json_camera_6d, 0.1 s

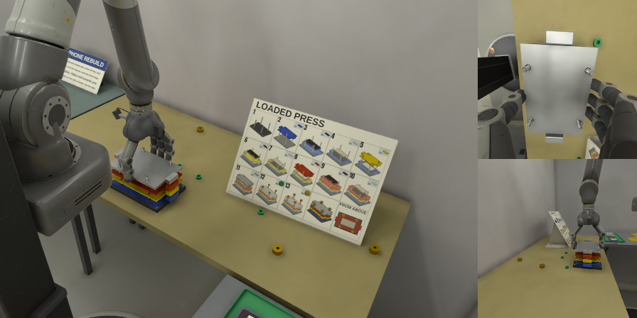R -275 13 1147, -7 81 58, 53 -46 71, 113, tips 0 -70 177, 30 66 178, 0 66 178, -30 66 178. Base. Camera 794, 7 -81 -58
{"arm": {"position": [-0.275, 0.013, 1.147], "rotation": [-0.847, -0.355, 0.397, 0.528, -0.460, 0.714], "gripper": 0.113, "thumb": [0.000, -0.070, 0.177], "index": [0.030, 0.066, 0.178], "middle": [0.000, 0.066, 0.178], "ring": [-0.030, 0.066, 0.178]}, "base": [0.000, 0.000, 0.000]}

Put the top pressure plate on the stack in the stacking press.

{"arm": {"position": [-0.275, 0.013, 1.147], "rotation": [-0.846, -0.354, 0.398, 0.528, -0.459, 0.714], "gripper": 0.114, "thumb": [0.000, -0.072, 0.177], "index": [0.030, 0.068, 0.178], "middle": [0.000, 0.068, 0.178], "ring": [-0.030, 0.068, 0.178]}, "base": [0.000, 0.000, 0.000]}
